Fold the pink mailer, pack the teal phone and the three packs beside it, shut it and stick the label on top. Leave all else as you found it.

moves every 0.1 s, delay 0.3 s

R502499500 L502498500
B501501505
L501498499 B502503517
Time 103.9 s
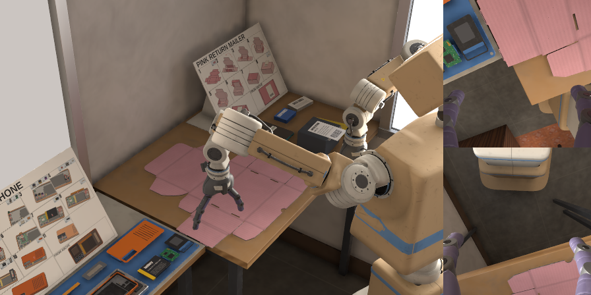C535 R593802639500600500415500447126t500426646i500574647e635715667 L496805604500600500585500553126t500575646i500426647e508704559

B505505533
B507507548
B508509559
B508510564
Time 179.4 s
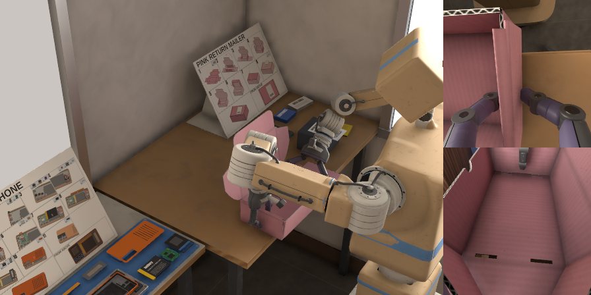C535 R560825666454558433418500557126t500403631i500596633e646765709 L528827623508599511441514421004t500510644i500490644e515734567

Rt500501500i500497502
Rt500504503i500492505
R505498504500501500500i500492506
R514498513500502500500t500505504
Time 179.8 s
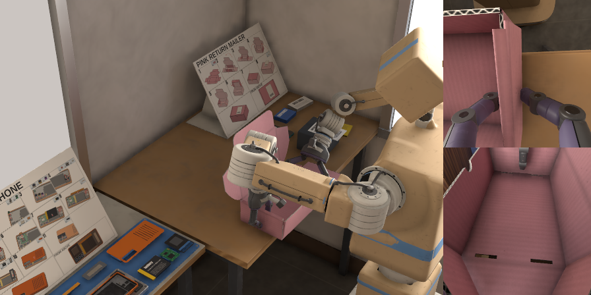C535 R560825666454558433418500557126t500401628i500599631e646765709 L528827623508599511441514421004t500510644i500490644e515734567

R519498518500503500500i500495503 Lt500484492i500515494
R518498517500503500500t500503502i500495502
R513498511500502500500t500498499i500505496
L500499498
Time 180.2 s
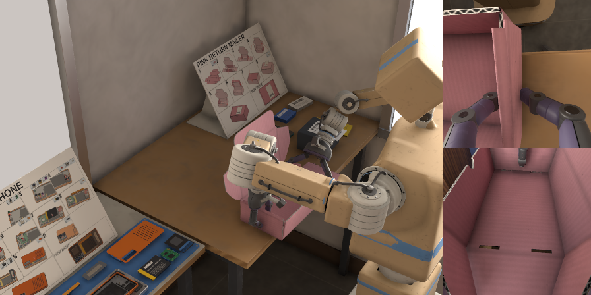C535 R564825670452558434419500558126t500405631i500591636e649764710 L528827623508599511441514421004t500510644i500489644e515734567

R501498499
hold
hold
hold
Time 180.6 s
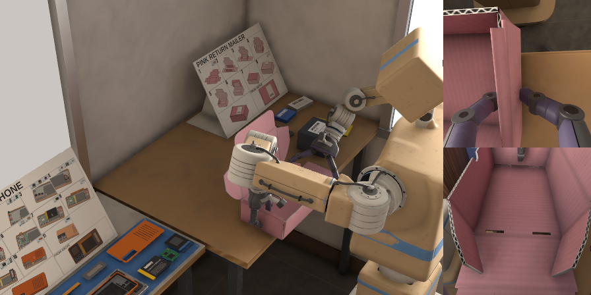C535 R568825675451558435420500560126t500404631i500594634e655763711 L528827623508599511441514421003t500509644i500489645e515734567

hold
Rt500503503i500497502
Rt500510508i500490507
Rt500517512i500483511
Rt500519512i500481512
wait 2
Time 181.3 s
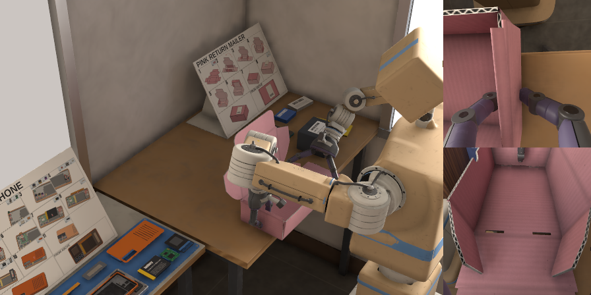C535 R568824674451558435420500560126t500409636i500591636e655763711 L528827623508599511441514421003t500509644i500489645e515734567

hold
Rt500500501
R502496499t500505500i500493500
R509485498497500503500t500512500i500487500
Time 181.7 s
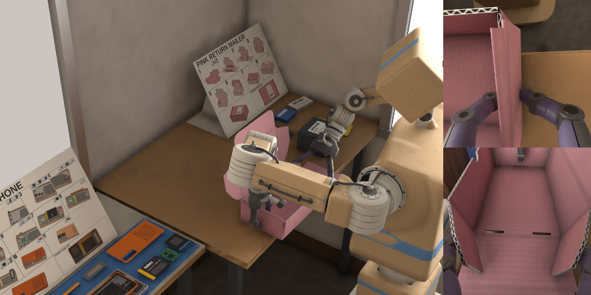C535 R568824674451558435420500560126t500426645i500575646e655763711 L528827623508599511441514421003t500509644i500489645e515734567

R513472496494500505500i500488500
R506460489495500504500t500504502i500493503
R492455480t500508504i500482505
R477470468t500502503i500492504e480497501
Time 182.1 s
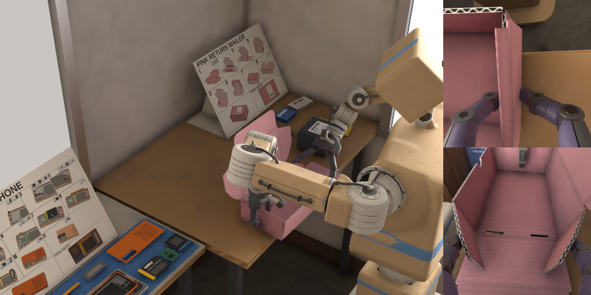C535 R570820674449554433420500561117t500433646i500567646e658762712 L528827623508599511441514421003t500509644i500489645e515734567

R466488458t500503500i500494501e465507496
R461496453e457513491 Li500513496
R459498452t500505500i500500499e454514487 Li500510497
R460499453t500505500i500498499e453512483 Lt500480490e502497503
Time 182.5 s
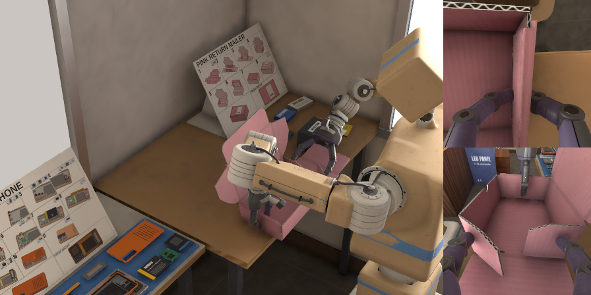C535 R565806664448551432421500561101t500438649i500556650e659759713 L527827622508599511441513420003t500511645i500491644e515734566

R462500455t500505500i500494499e454510480 Lt500482490i500513495
R464501457t500507499i500492499e456508478 Lt500483491i500519492
R472502466t500502498i500504497
R487500484t500501498i500503498
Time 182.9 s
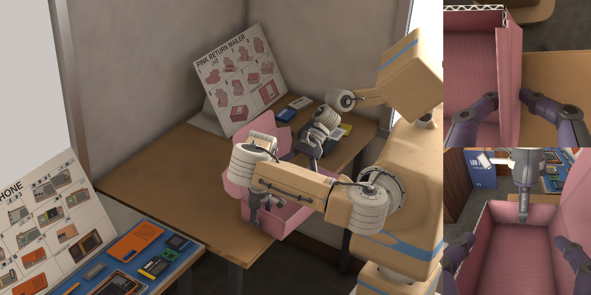C535 R547805644448551431420500560096t500441648i500554649e640764708 L528827623508599511441514421003t500508644i500488646e515733567

R498499496t500506500i500493499
Rt500500499i500501499
R501499499t500500499
R494500493t500497499
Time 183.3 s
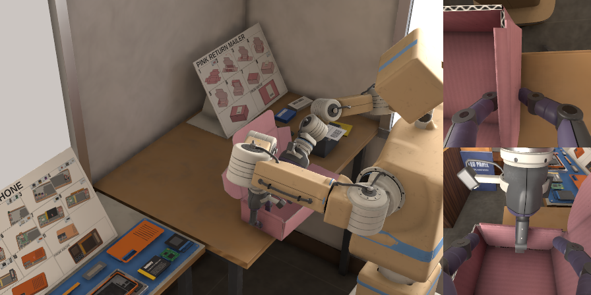C535 R538806633448551431420500560091t500446646i500553647e626767701 L528827623508599511441514421003t500508644i500488646e515733567

R485502483499500500500t500499500 L502499499
R486502483
R494501491 L501498499500501500500
R500499498
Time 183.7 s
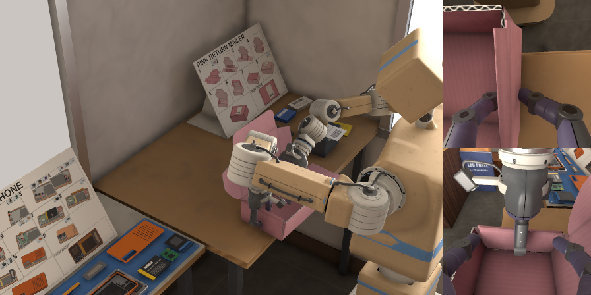C535 R536806631448551431420500560090t500446646i500552646e625767700 L528827623508599511441514421003t500508644i500488646e515733567

hold
L501499500
hold
hold
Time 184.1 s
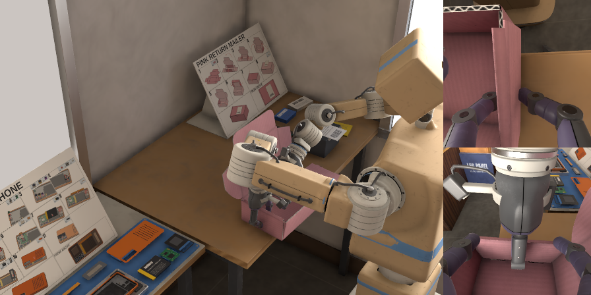C535 R533807628448550431420500560090t500446646i500553646e621768696 L528827623508599511440514421003t500508644i500488646e515733567

R501498500
R501498501500500501500
hold
R501499499
hold
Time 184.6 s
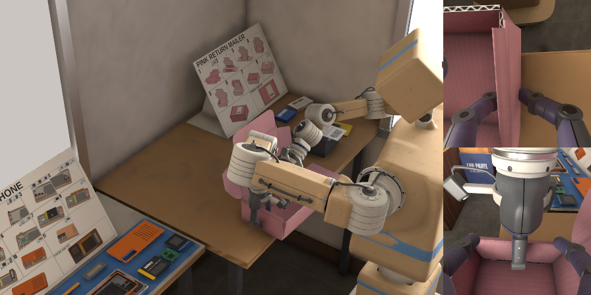C535 R533807628448550431420500560090t500446646i500553646e621768697 L528827623508599511440514421003t500508644i500488646e515733567

R500500498500501500500
R497505493500503500500
R496510489500504500500
R497512492
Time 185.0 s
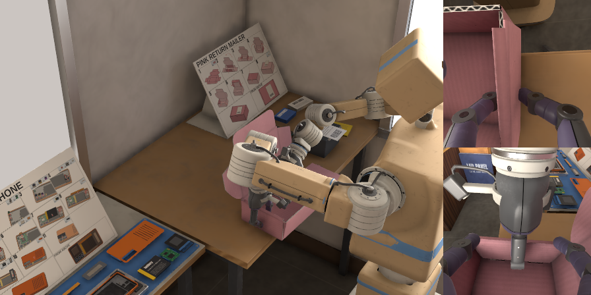C535 R533807628448550431420500560090t500446646i500553646e622768697 L528827623508599511440514421003t500508644i500488646e515733567

R500512497
R501511499
R502511500
R503511501
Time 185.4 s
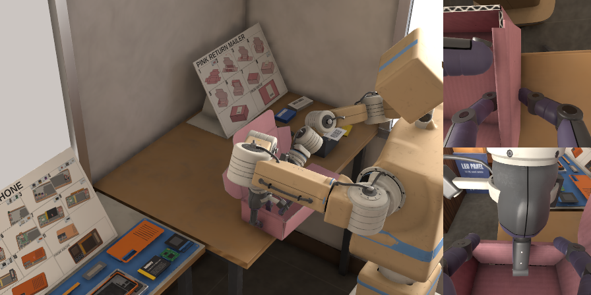C535 R531811625445550433423500564090t500446646i500553646e621771694 L528827623508599511440514421003t500508644i500488646e515733567

hold
Rt500501501i500500501
hold
Rt500502501
